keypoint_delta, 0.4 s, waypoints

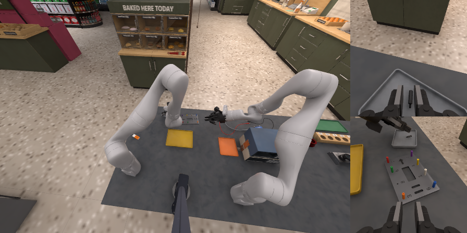R 259 733 563, -77 57 30, 36 0 93, 16. L -56 771 668, -15 59 79, 98 0 19, 14. Camera 820, 0 78 62, 100 0 0

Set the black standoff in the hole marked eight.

R500500500 L495521501513500499513500503
